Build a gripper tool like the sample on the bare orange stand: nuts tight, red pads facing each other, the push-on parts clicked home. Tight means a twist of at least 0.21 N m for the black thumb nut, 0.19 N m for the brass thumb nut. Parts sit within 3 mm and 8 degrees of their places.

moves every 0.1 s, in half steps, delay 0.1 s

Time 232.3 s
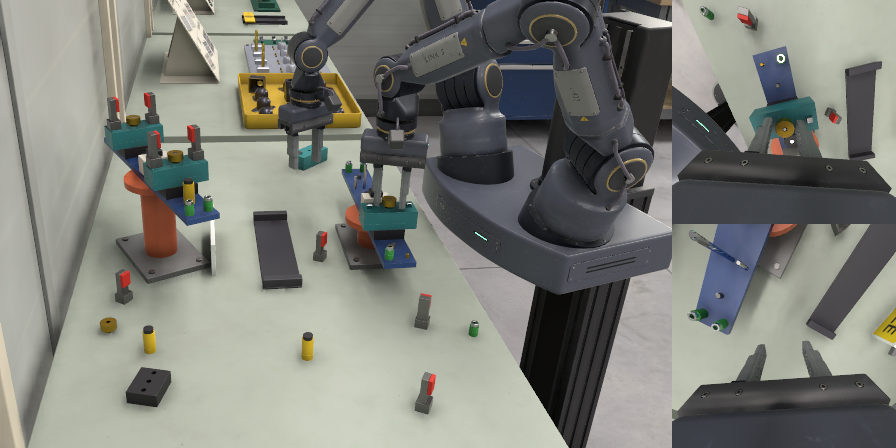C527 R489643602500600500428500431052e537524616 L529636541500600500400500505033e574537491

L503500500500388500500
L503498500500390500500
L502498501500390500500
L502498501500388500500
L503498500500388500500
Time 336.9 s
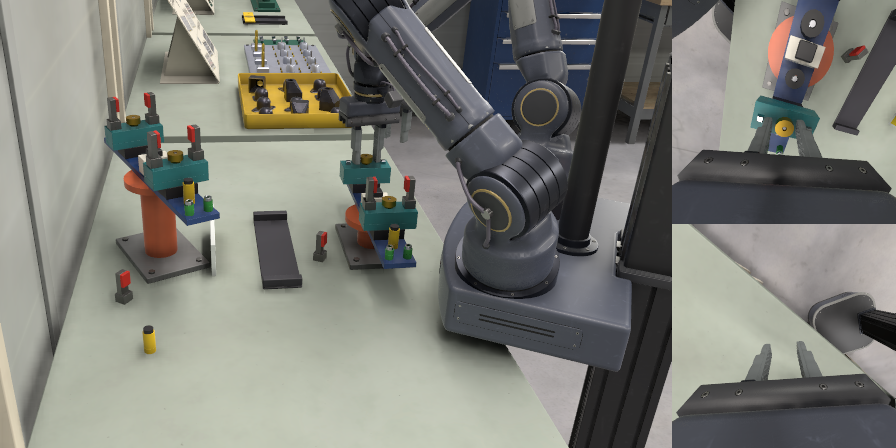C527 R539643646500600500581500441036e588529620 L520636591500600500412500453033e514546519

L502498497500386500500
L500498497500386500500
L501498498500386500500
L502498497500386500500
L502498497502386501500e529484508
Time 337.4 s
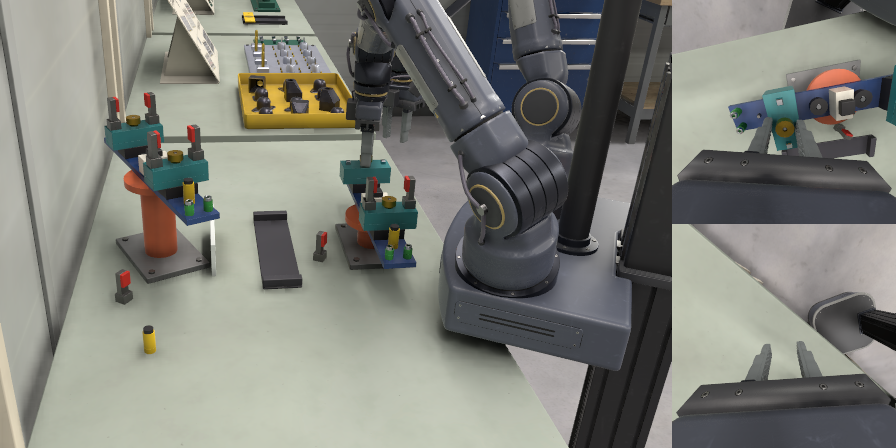C527 R539643646500600500581500441036e588528620 L521636591500600499500499400033e522540521

L501498496502384501500
L501500496500386500500
L501500498500412500466
L501498498500456500500
hold
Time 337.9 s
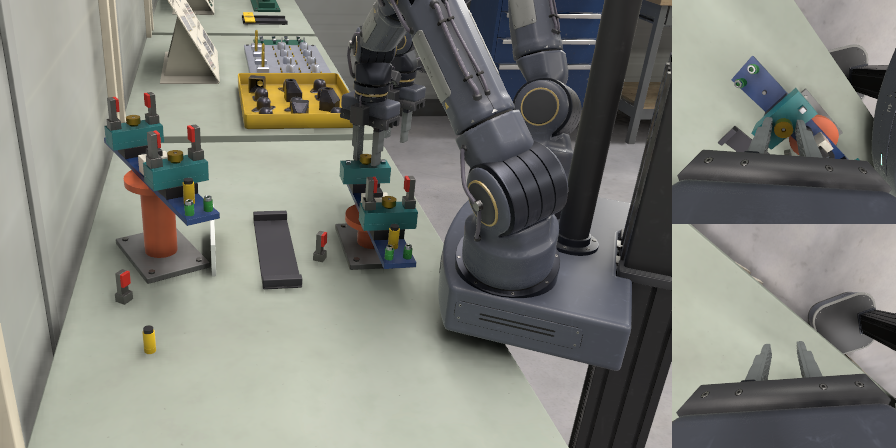C527 R539643646500600500581500441036e588528620 L521636591500600499581500441033e531536524

hold
hold
hold
L502498497502526501500
L502498497502572501500
L501498498500602500500e464516489
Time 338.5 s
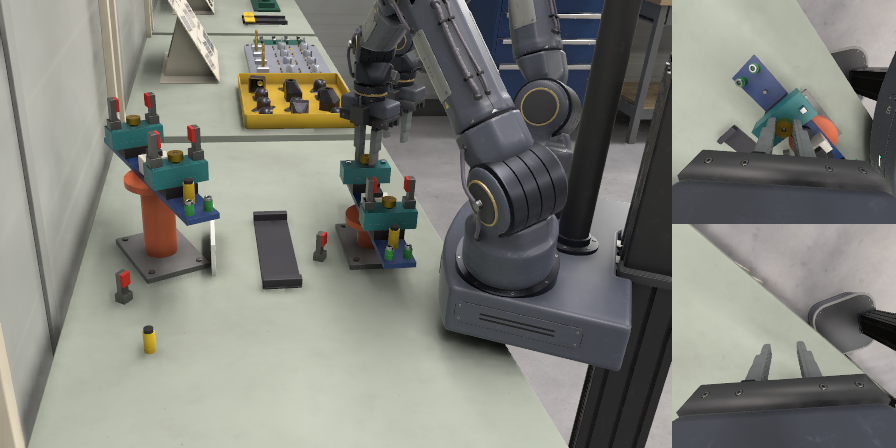C527 R539643646500600500581500441036e588528620 L521636590500600500577500436023e531536524

L501498498500612500500
L501498498500612500500
L501498498500616500500
L501498498500614500500
L501498498500612500500e463526490
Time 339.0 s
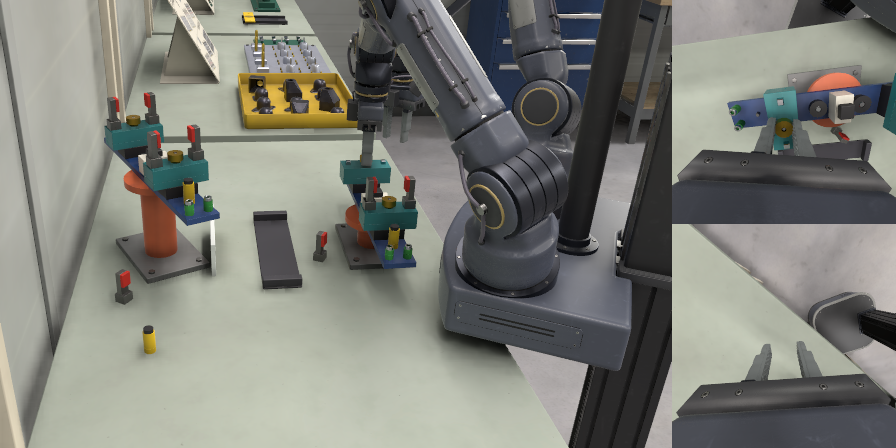C527 R539643646500600500581500441036e588528620 L521636590499600500485500401023e522540521

L500498500498614499500
L500498500498614499500
L502498501500614500500
L502498501500612500500
L502500501501614498500e467530494
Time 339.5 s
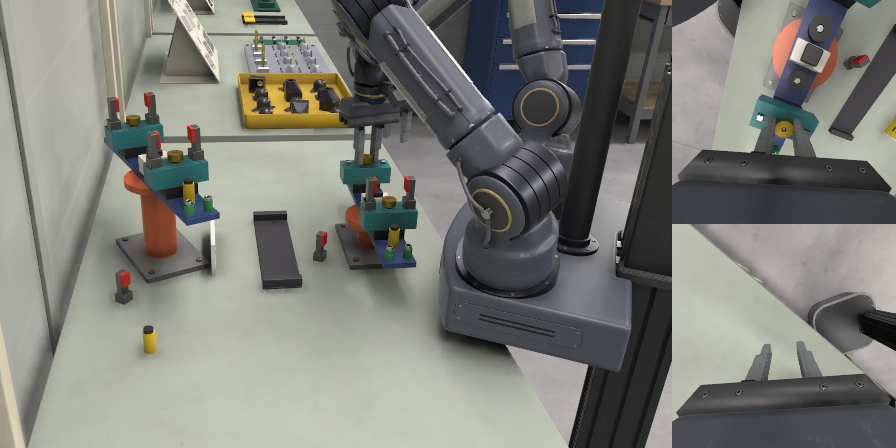C527 R539643646500600500581500441036e588528620 L521636590500600500406500465023e513546518

L502500501501616498500
L503500500500616500500
L504500501500612500500e473532496
L504500501501614498500
L504500501501614498500
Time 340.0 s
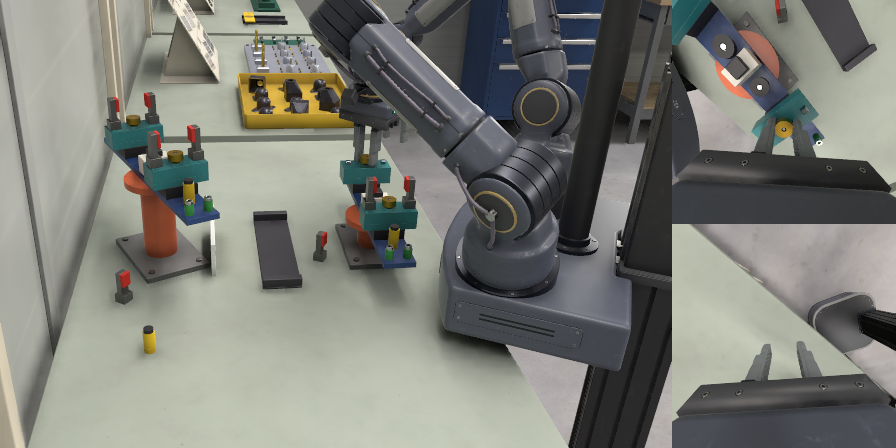C527 R539643646500600500581500441036e588528620 L520636590500600500424500566023e506554517

L504500501500616500500
L504500501500616500500e477534501
L506500499498614499500
L504500498498616499500
L504500498498616499500e484532501
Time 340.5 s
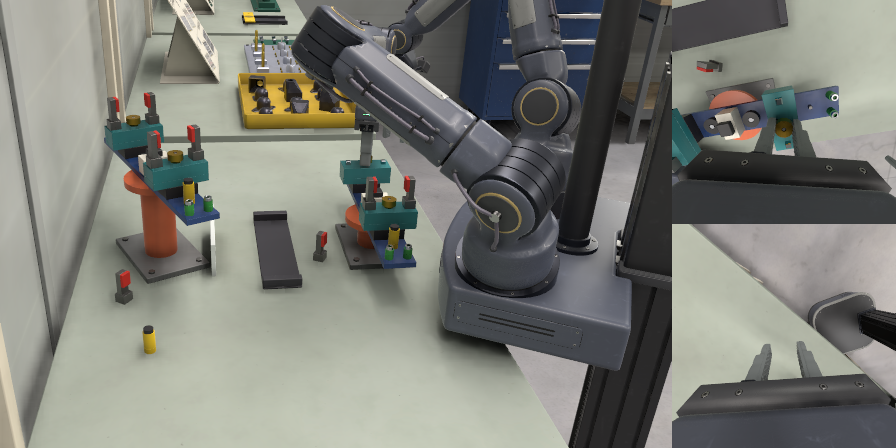C527 R539643646500600500581500441036e588528620 L520636590500600500521500598023e500561516

L504500498498614499500
L504500498500588500500
L504500498500542500500
hold
hold
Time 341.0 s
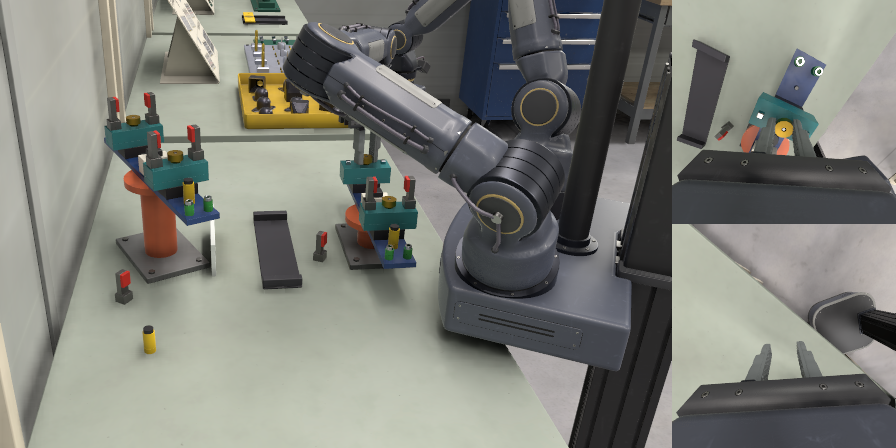C527 R539643646500600500581500441036e588528620 L520636591500600500587500550023e498567516

L504500498500500500510
hold
hold
hold
L501498496500490500500
L501498496500450500500e503494500
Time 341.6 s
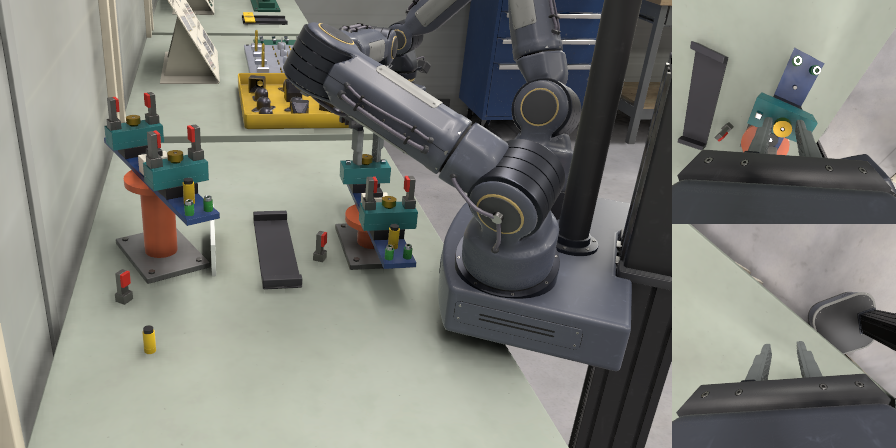C527 R539643646500600500581500441036e588528620 L521636591500600500587500549033e498567516

L500498497500408500500
L501498498500390500500
L501498498500386500500e514474500
L502498497500382500500
L502500497500386500500
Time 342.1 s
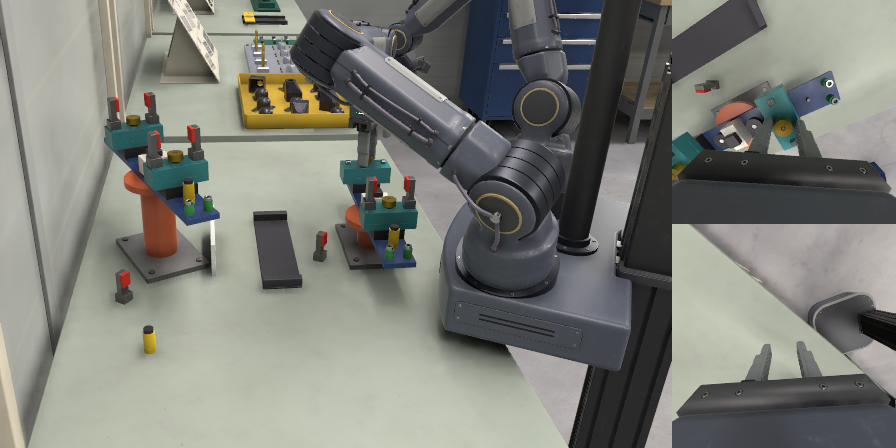C527 R539643646500600500581500441036e588528620 L521636591500600500526500597033e500562516

L501498498502386501500e516476502
L501498498502384501500
L501498496500382500500
L501498498500382500500
L501498498500386500500e521478505
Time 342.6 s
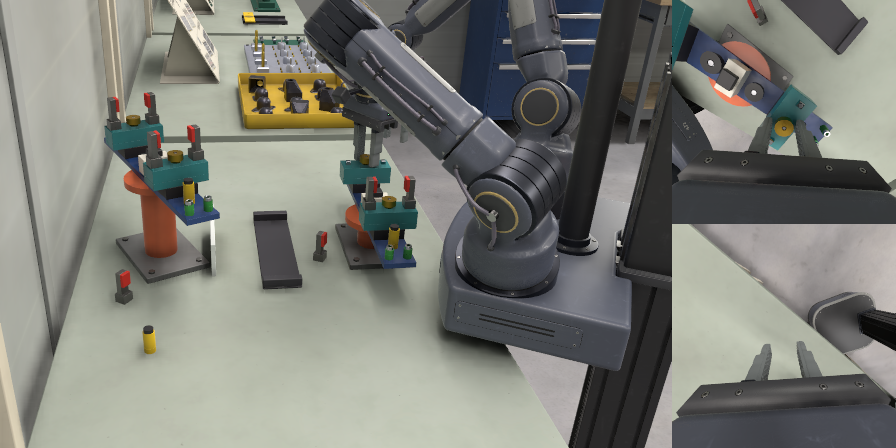C527 R539643646500600500581500441036e588528620 L521636590500600500426500567033e506554517

L501498498500384500500
L501498496501384498500
L501498496502384501500
L502498497500384500500e524478507
L501498498500386500500
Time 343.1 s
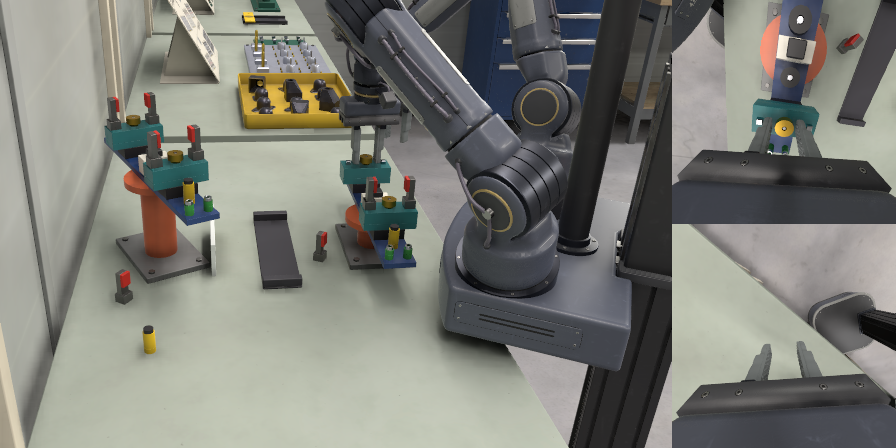C527 R539643646500600500581500441036e588528620 L521636590500600500406500466033e513546518

L500500497500384500500
L501498498502386501500
L502496497502382501500
L502498497500382500500e529484508
L501500498501384498500
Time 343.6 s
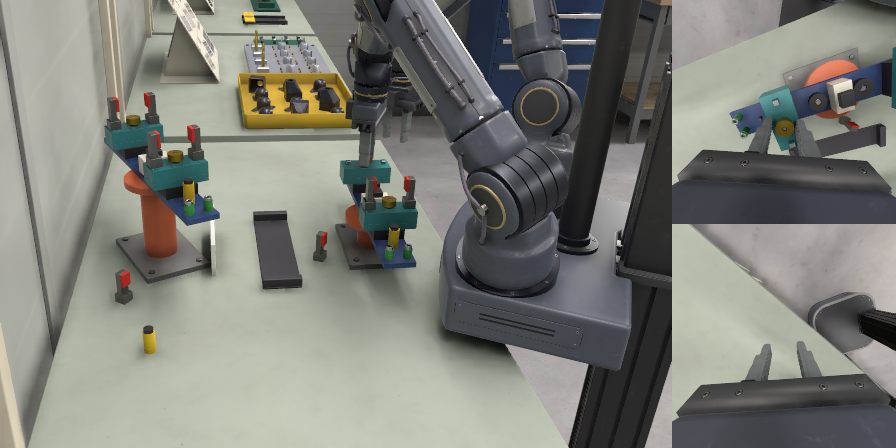C527 R539643646500600500581500441036e588528620 L521636590499600500487500401033e522540521

L501498498500386500500
L502498497500386500500
L501498498502394501467
L501498496502436501500
L501498496500476500500
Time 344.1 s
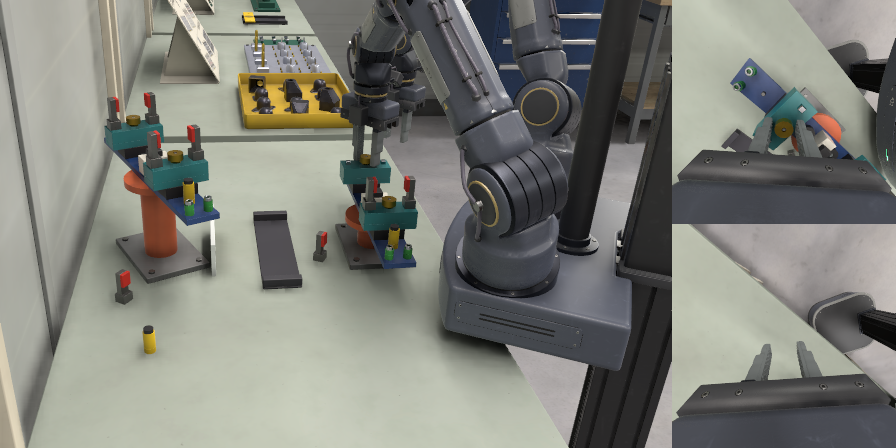C527 R539643646500600500581500441036e588528620 L521636591500600500581500441033e531536524

hold
hold
hold
L501500498500510500500e490504497
L501500498500548500500e477510494
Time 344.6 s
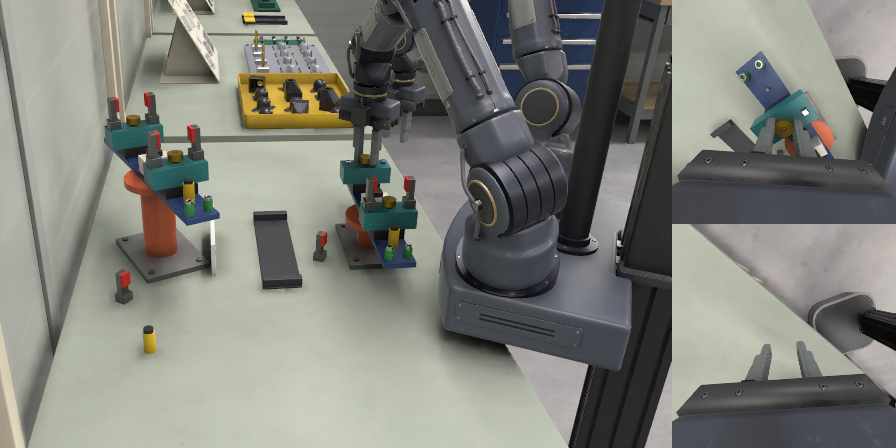C527 R539643646500600500581500441036e588528620 L520636590500600500587500450024e532536525

L501500498500586500500
L501500498500606500500
L501500498500608500500
L501500498500610500500e463520490
L501500498500608500500
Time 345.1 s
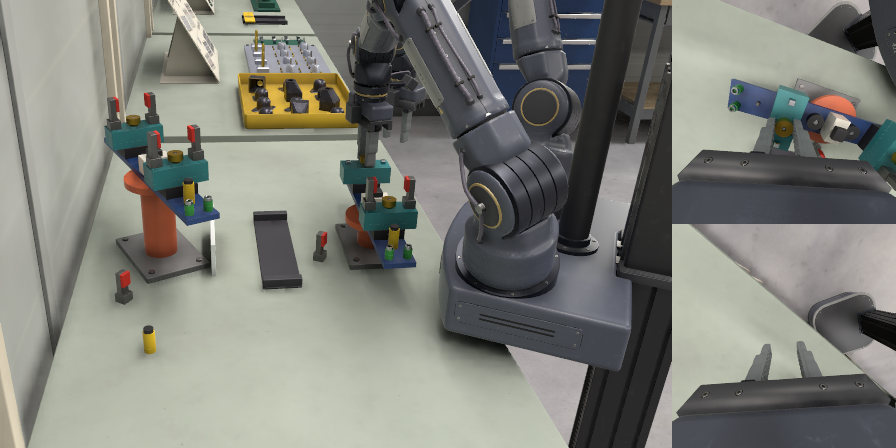C527 R539643646500600500581500441036e588528620 L521636590500600500529500404024e525538522

L501500498500608500500
L501500498500612500500
L503500500500608500500
L503500500500608500500e466528493
L503500500500612500500
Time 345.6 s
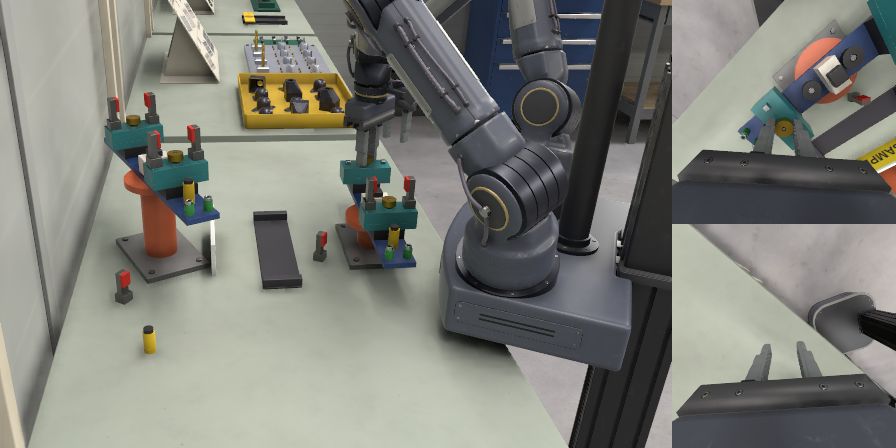C527 R539643646500600500581500441036e588528620 L520636590500600500433500425024e517543519

L503500500500612500500
L503500500500610500500
L503500500500610500500e471530496
L503500500500608500500
L503500500500610500500
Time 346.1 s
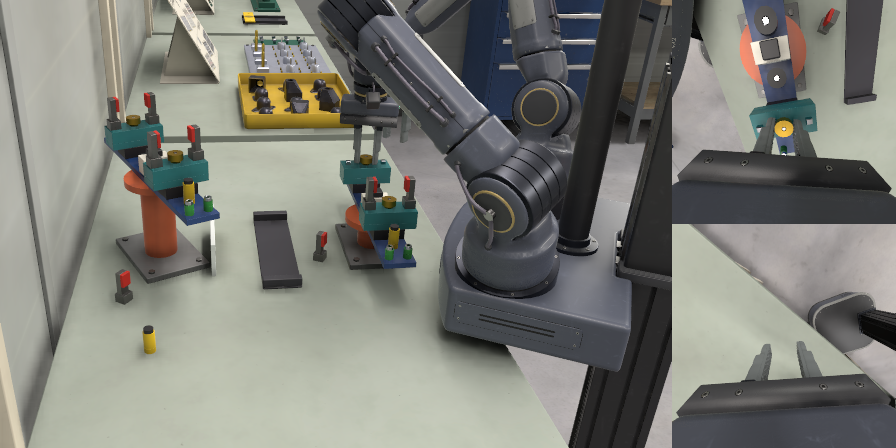C527 R539643646500600500581500441036e588528620 L520636590500600500402500519024e509550517

L503500500500608500500
L503500500500610500500e476532500
L503500500500608500500
L503500500498610499500
L503500500498610499500e480532500
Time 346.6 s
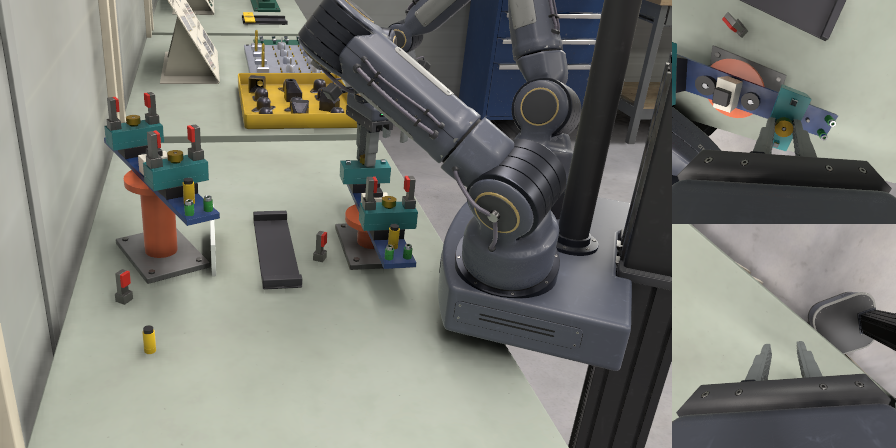C527 R539643646500600500581500441036e588528620 L520636590500600500466500594024e503557516

L503500500500606500500
L503500500500590500500
L504500498500572500500
L504500498500556500500e490520500
L504500498500546500500
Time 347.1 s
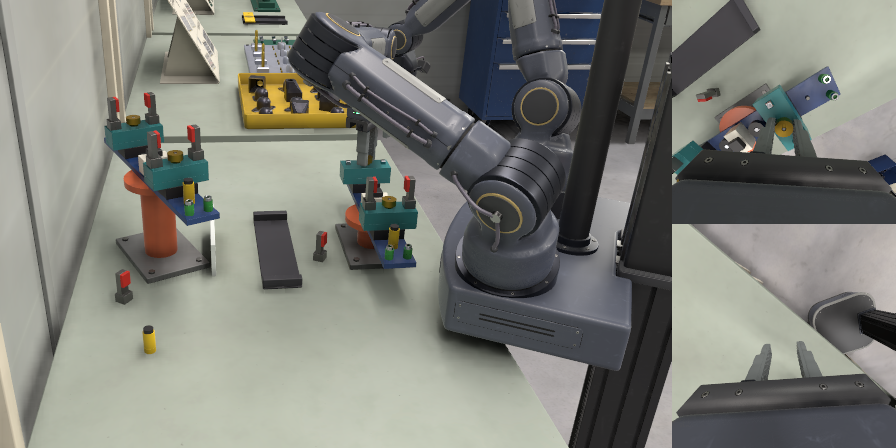C527 R539643646500600500581500441036e588528620 L520636590500600500551500586024e499563516

L504500498500538500500
L504500498500530500500
L503500500500518500500
hold
L503500500
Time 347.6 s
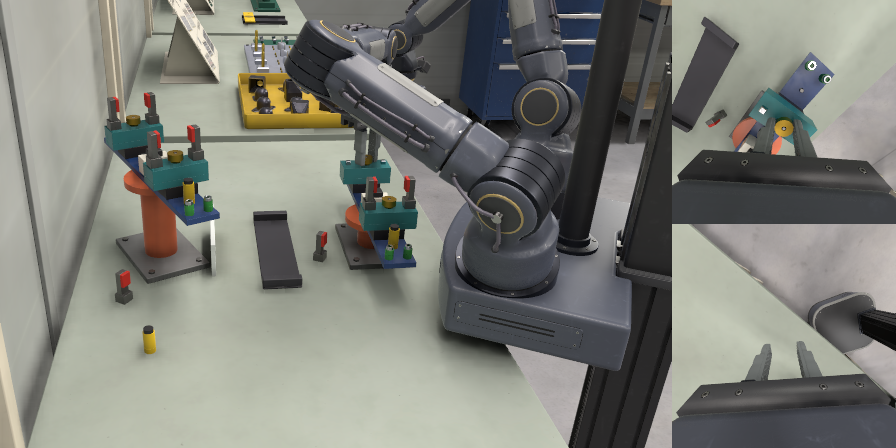C527 R539643646500600500581500441036e588528620 L520636590500600500574500567025e498566516

hold
L503500500501502498500
L503500500501510498500
L503500500500516500500
L503500500500518500500
L503500500500518500500
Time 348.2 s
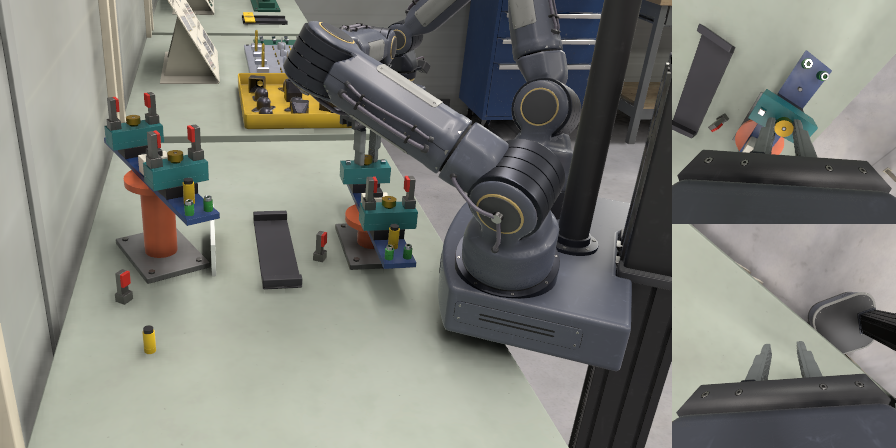C527 R539643646500600500581500441036e588528620 L520636590500600500579500561025e498566516

L503500500500512500500
hold
hold
L503500500500512500500
L503500500500524500500
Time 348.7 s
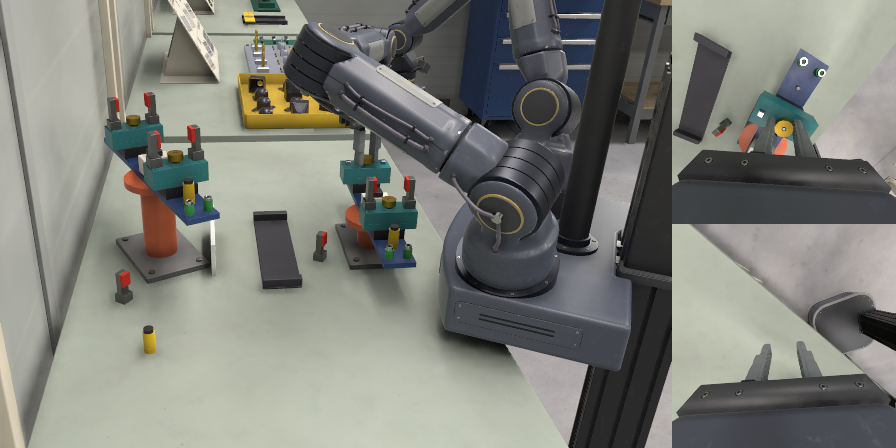C527 R539643646500600500581500441036e588528620 L520636590500600499584500555025e498567517

L504500498501528498500
L504500498501526498500
L504500498500516500500
hold
L503500500
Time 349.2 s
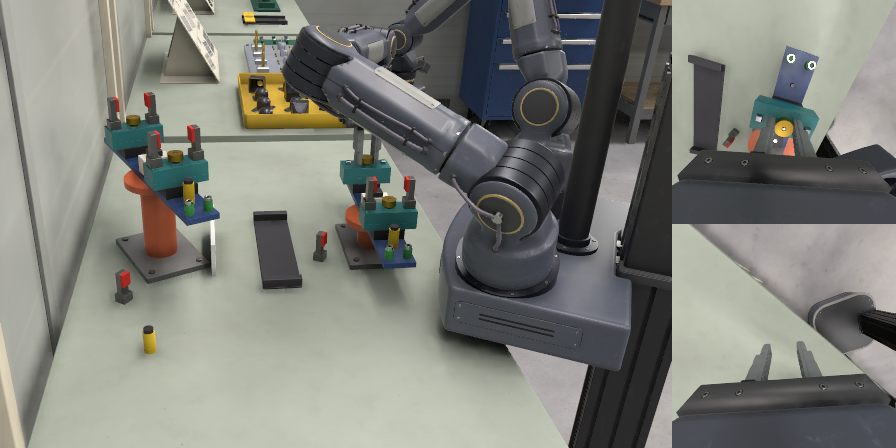C527 R539643646500600500581500441036e588528620 L520636590500600499593500536024e497568517

hold
L503500500503498500510
hold
L503500500500498500500
hold
L500498497500492500500e497506500
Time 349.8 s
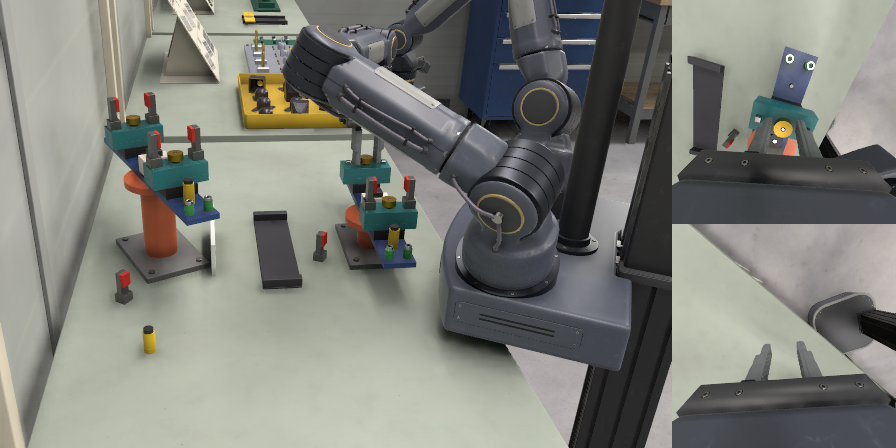C527 R539643646500600500581500441036e588528620 L521636591500600499593500536034e497568517

L501498496501456498500e500498497
L502498497500418500500
L502498497500398500500
L501498498502394501500e511478498
L500498497502396501500
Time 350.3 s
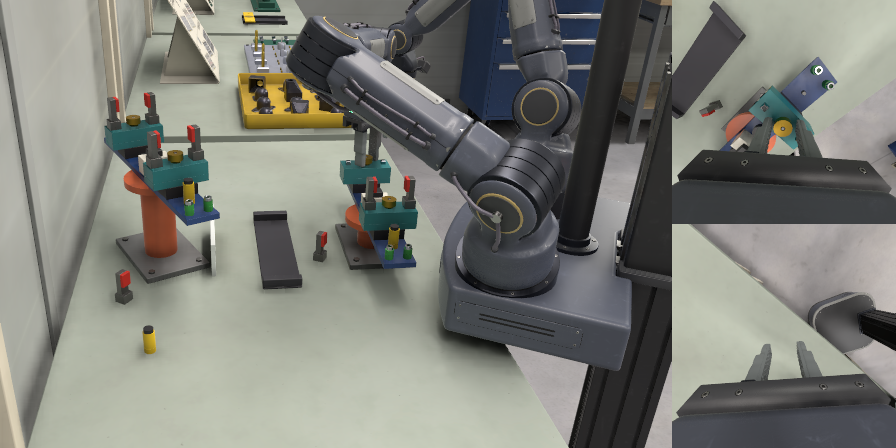C527 R539643646500600500581500441036e588528620 L521636591500600500555500583034e499564516

L500498497500396500500
L501498498500398500500e513478502
L501498498500402500466
L501500496500438500500
L501498498500480500500
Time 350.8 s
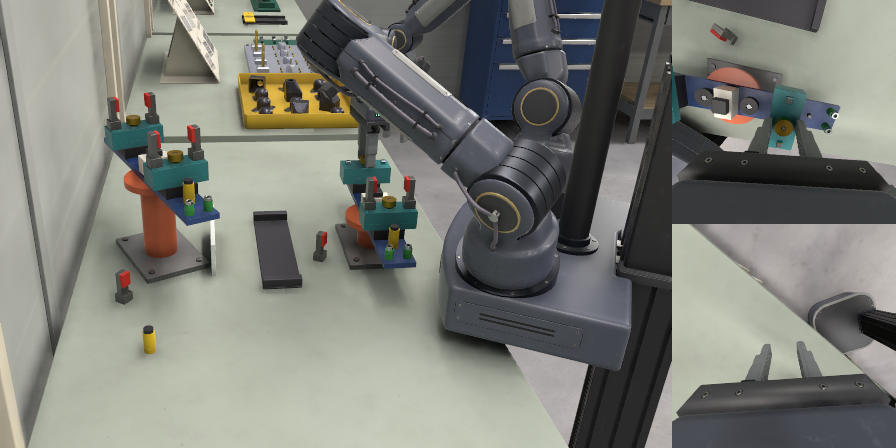C527 R539643646500600500581500441036e588528620 L520636591500600500467500594034e502558517

L502498497
hold
hold
L501498498500502500500
L501498498500512500500
L501498498502526501500
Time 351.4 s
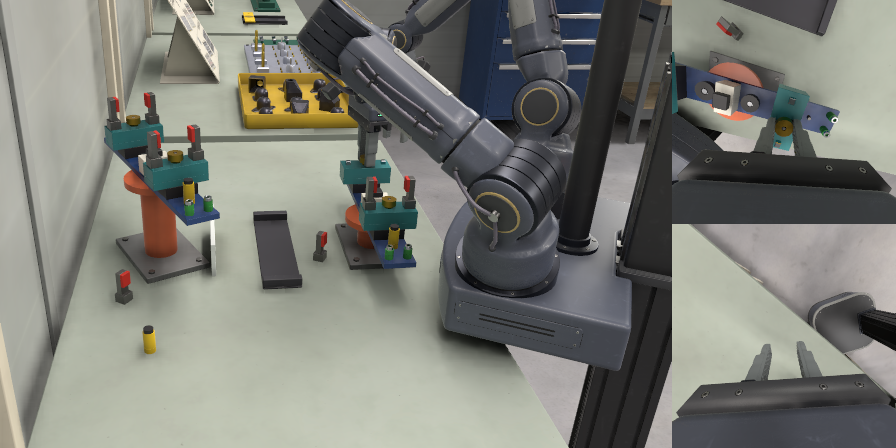C527 R539643646500600500581500441036e588528620 L521636590500600500464500593024e503558517

L501498498502530501500
L501498498500532500500
L501498498500534500500
L501498498500534500500
L501498498500526500500e491514499
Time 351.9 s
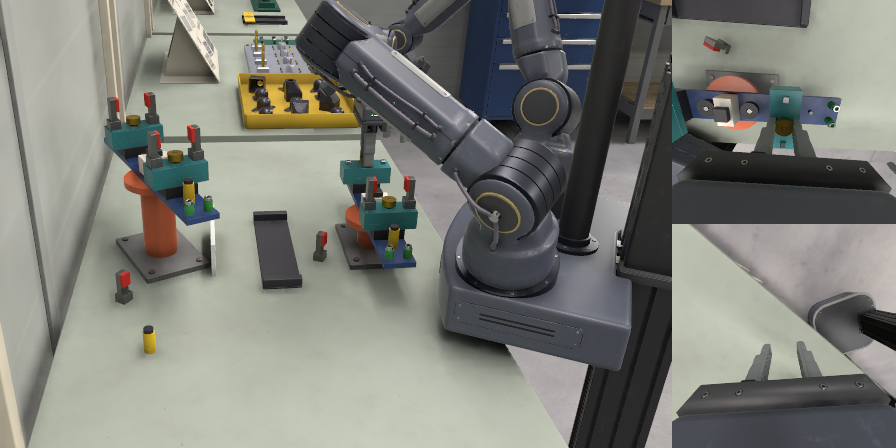C527 R539643646500600500581500441036e588528620 L521636590500600500489500599023e502559517

L501498498500518500500
L501498498500516500500
L501498498502516501500
L501498498502514501500
L501498498500514500500
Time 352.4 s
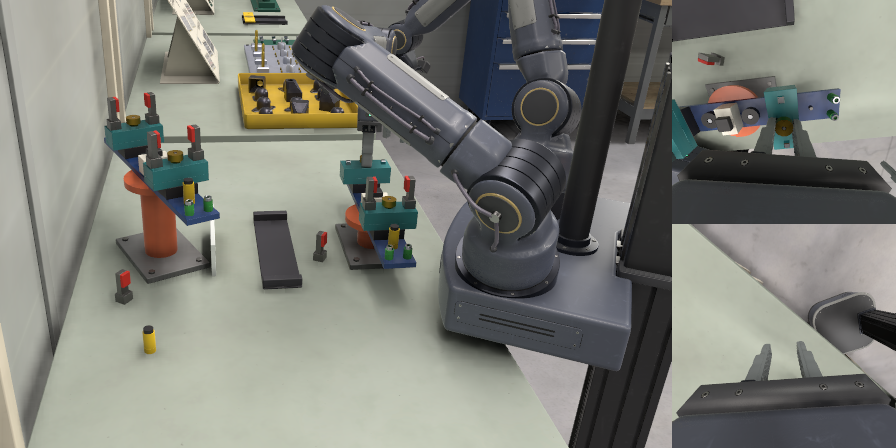C527 R539643646500600500581500441036e588528620 L521636590500600500504500600023e501561516

L501498498500514500500
L501498498500514500500
L501498498500514500500
L501498498501514498500
L501498498501514498500
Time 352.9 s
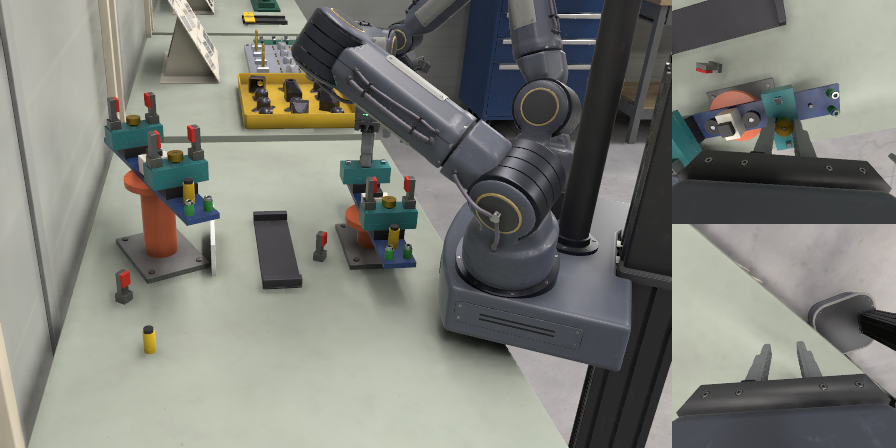C527 R539643646500600500581500441036e588528620 L521636590500600500514500599024e501561516

L501498498500516500500
L501498498502522501500
L503498500502530501500
L501498498500534500500
L501500498500534500500
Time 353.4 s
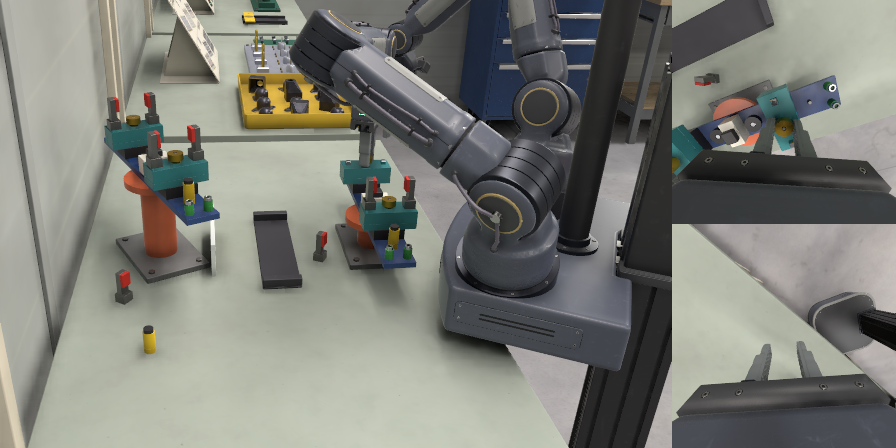C527 R539643646500600500581500441036e588528620 L521636590500600500531500595025e500562516

L501500498500534500500
L503500500500534500500
L501500498500532500500e491516499
L501498498501532498500
L501498498500532500500
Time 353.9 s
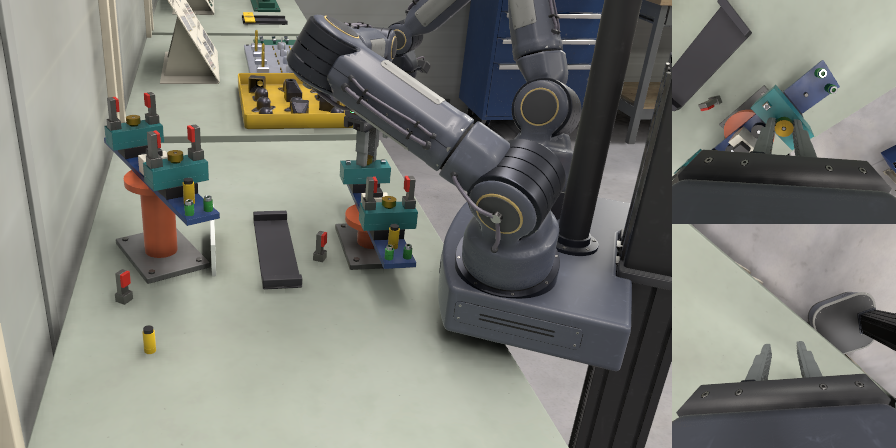C527 R539643646500600500581500441036e588528620 L521636590500600499559500581024e499565516

L503500500502532501500
L504500498502532501500
L504500498500534500500
L503500500500526500500
L503498500501518498500
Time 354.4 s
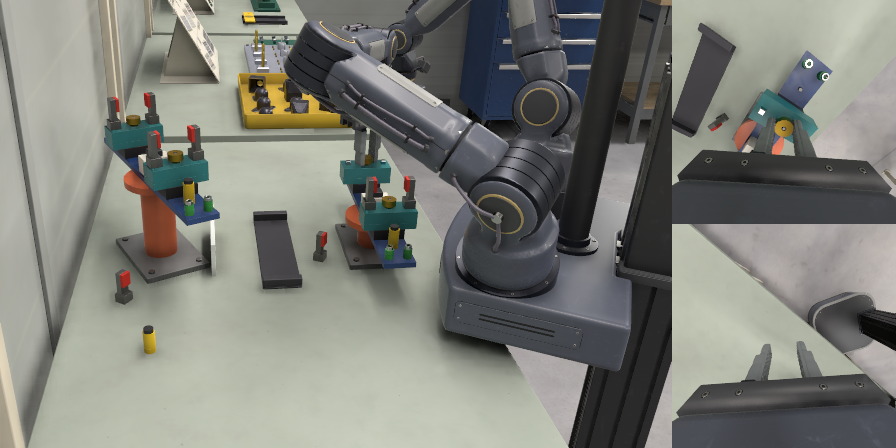C527 R539643646500600500581500441036e588528620 L521636590500600500579500561024e498566516

L503498500501514498500
L503498500500512500500
L503500500500514500500
L503500500500514500500
L504500498500512500500
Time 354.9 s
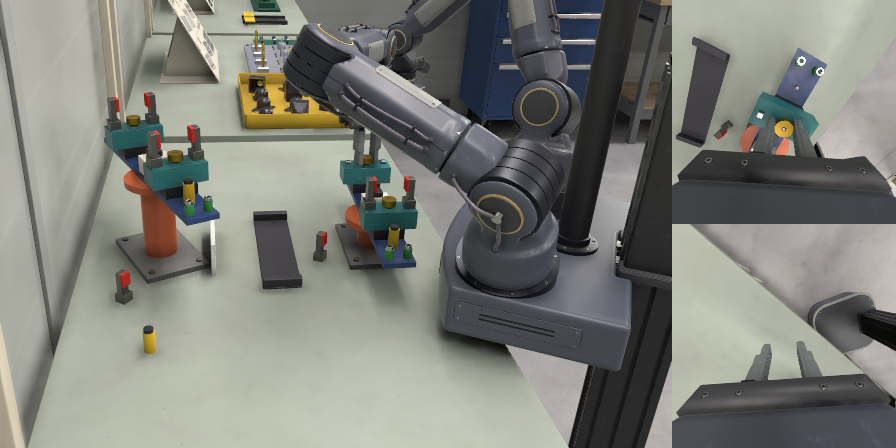C527 R539643646500600500581500441036e588528620 L520636590500600500586500551024e498567516

L504500498500512500500
L504500498500512500500
L504498498501512498500
L503498500501514498500
L503500500500512500500e496510502
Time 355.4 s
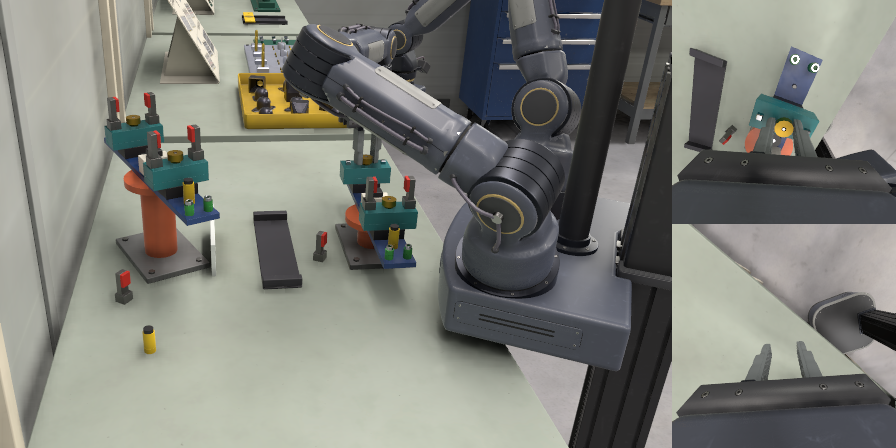C527 R539643646500600500581500441036e588528620 L520636590500600500591500542025e497567516

hold
hold
L504500498500512500500
L504500498500524500500
L502500497501526498500
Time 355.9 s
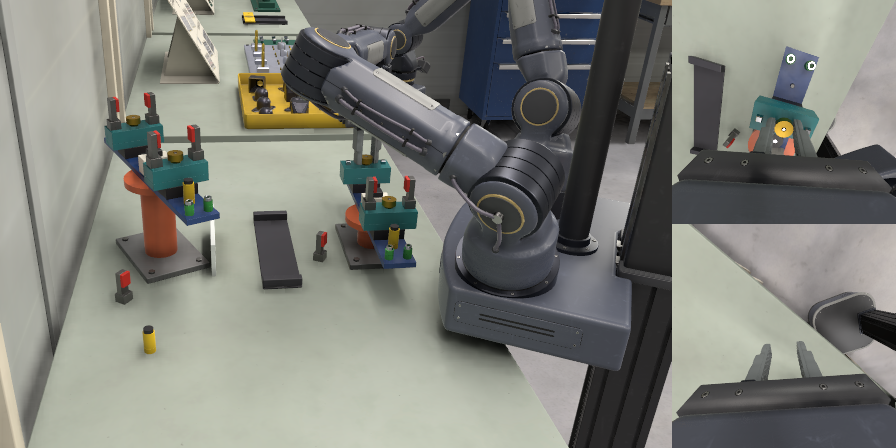C527 R539643646500600500581500441036e588528620 L520636590500600499594500534025e497569517

L502500497501526498500
L502498497500516500500
hold
hold
L503498500500500500510
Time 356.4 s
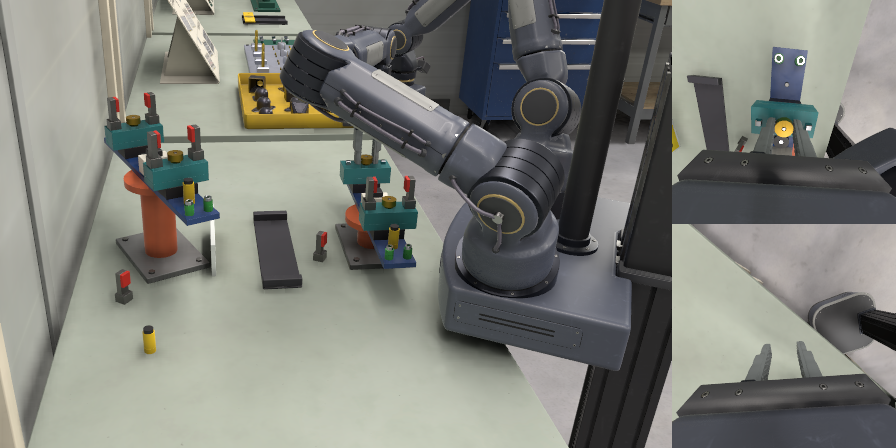C527 R539643646500600500581500441036e588528620 L520636590500600500598500518024e496569516

L503498500500500500509
hold
hold
hold
hold
L501500496502476501500
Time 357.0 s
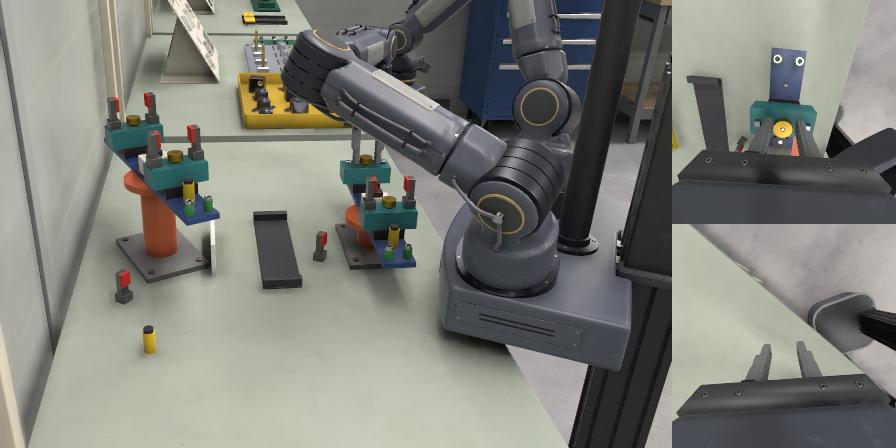C527 R539643646500600500581500441036e588528620 L521636591500600499598500518033e497569517

L501500496502434501500e502492497
L500498497500406500500
L501498498500398500500
L501498498500396500500
L502498497500394500500e510480500
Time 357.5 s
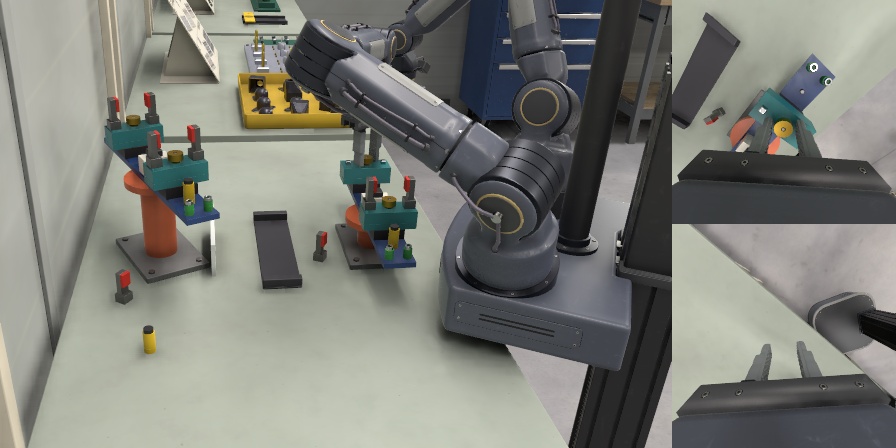C527 R539643646500600500581500441036e588528620 L521636591500600500563500578033e498566516

L502498497500398500500
L501500498502398501500
L501498498502418501467
L500498497500460500500
L501498496
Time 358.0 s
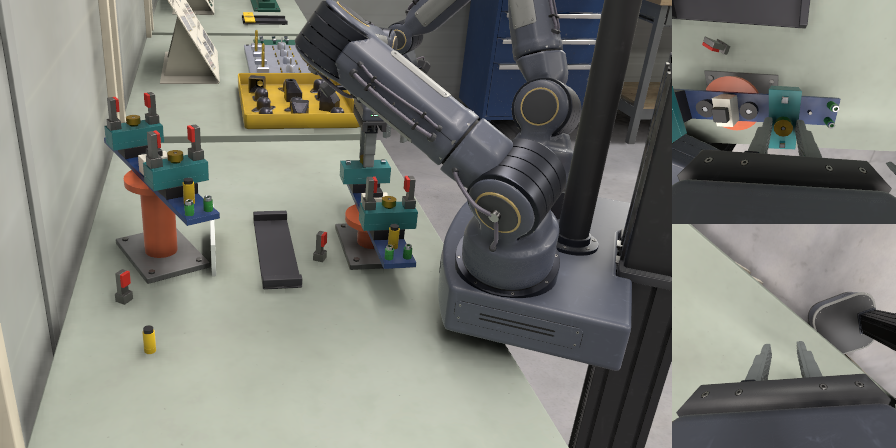C527 R539643646500600500581500441036e588528620 L521636591500600500483500599033e502559517

hold
hold
L501498498
L501498498500508500500
L501498498500520500500
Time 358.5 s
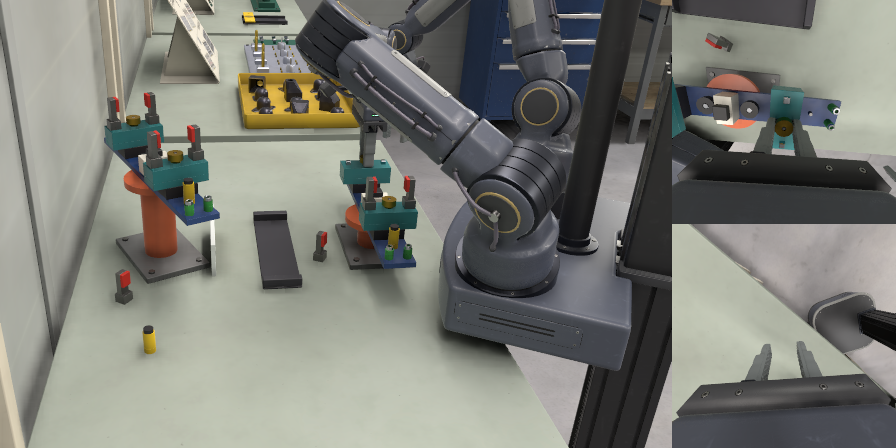C527 R539643646500600500581500441036e588528620 L521636590500600500483500598024e502559517

L501498498502530501500e491514499
L501498498502532501500
L501498498500532500500
L501498498500534500500
L503498500501530498500
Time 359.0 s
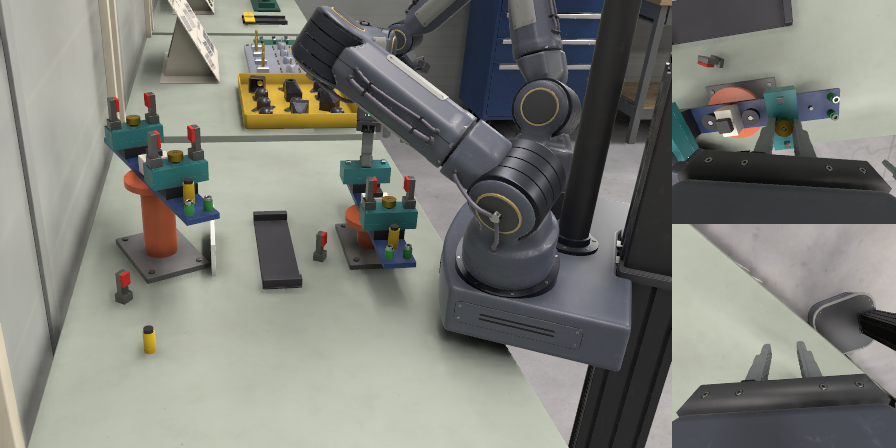C527 R539643646500600500581500441036e588528620 L521636590500600500508500600024e501561516

L501498498501522498500
L501498498500516500500
L501498498500514500500
L501498498502514501500
L501498498502514501500
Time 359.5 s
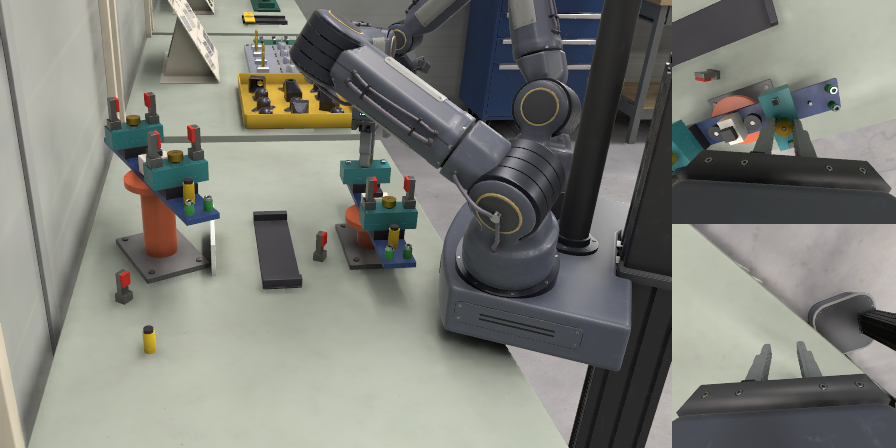C527 R539643646500600500581500441036e588528620 L521636590500600500524500597024e500562516

L503498500500518500500
L501498498500526500500
L501498498500532500500
L503498500500532500500
L503500500500534500500
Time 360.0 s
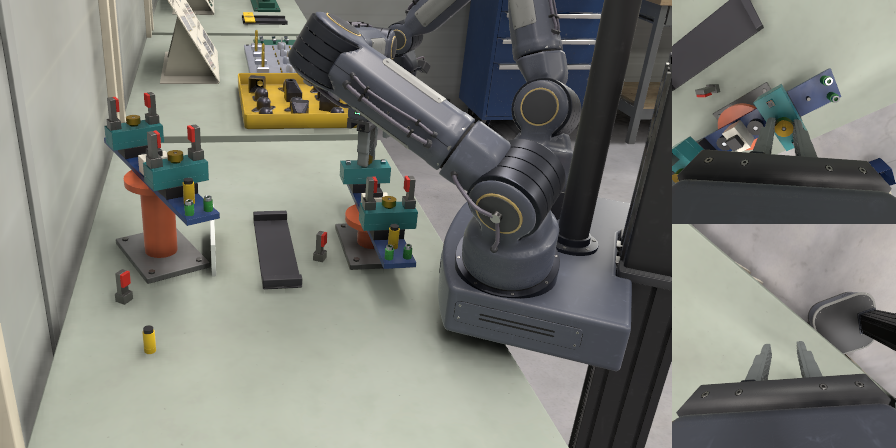C527 R539643646500600500581500441036e588528620 L521636590500600499544500590025e500563516

L501500498501534498500e491516499
L501500498501532498500
L501498498502532501500
L503498500502532501500
L503498500500532500500
